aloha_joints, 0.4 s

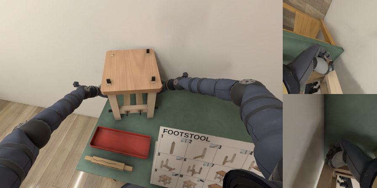R joints 65 36 -104 57 126 -11 134, 718 -219 80, 81 57 -10, -8 -6 -99, 10, tips 15 29 124, 15 65 126, 6 43 74, -10 40 66, -21 39 60. L joints 55 12 -74 33 110 -26 122, 753 64 77, 70 -71 -5, 4 -3 100, 11, tips 15 -28 124, 15 -65 125, 6 -43 74, -10 -40 66, -22 -39 59. Torso joints 745. Base. Head -11 51. Camera 125 -15 711, 62 -13 -77, -20 -98 0
[0.968, 0.210, -1.291, 0.577, 1.917, -0.448, 2.130, 0.11, 0.015, -0.028, 0.124, 0.015, -0.065, 0.125, 0.006, -0.043, 0.074, -0.010, -0.040, 0.066, -0.022, -0.039, 0.059, 1.130, 0.622, -1.807, 0.998, 2.206, -0.197, 2.336, 0.11, 0.015, 0.029, 0.124, 0.015, 0.065, 0.126, 0.006, 0.043, 0.074, -0.010, 0.040, 0.066, -0.021, 0.039, 0.060, 0.745, 0.000, 0.000, 0.000, -0.200, 0.886]

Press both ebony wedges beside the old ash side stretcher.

[0.970, 0.210, -1.301, 0.586, 1.908, -0.442, 2.151, 0.11, 0.015, -0.028, 0.124, 0.015, -0.065, 0.125, 0.006, -0.043, 0.074, -0.010, -0.040, 0.065, -0.021, -0.039, 0.059, 1.129, 0.624, -1.808, 1.001, 2.206, -0.195, 2.337, 0.11, 0.015, 0.028, 0.124, 0.015, 0.065, 0.126, 0.006, 0.043, 0.074, -0.010, 0.040, 0.066, -0.021, 0.039, 0.060, 0.745, 0.000, 0.000, 0.000, -0.198, 0.886]
